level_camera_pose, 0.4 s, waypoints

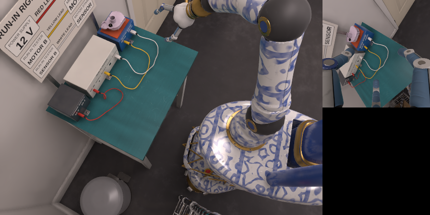R 10 812 632, -55 79 27, 69 62 -38, 112, tips 0 -64 147, 55 32 147, -55 31 147. Base. Camera 1021, -2 95 32, 100 2 0
R502703408445579527569562462112t500500500i500500500m500500500 B500500500

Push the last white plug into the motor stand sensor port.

R504702407445579527569561461142t500483500i516508499m484510499
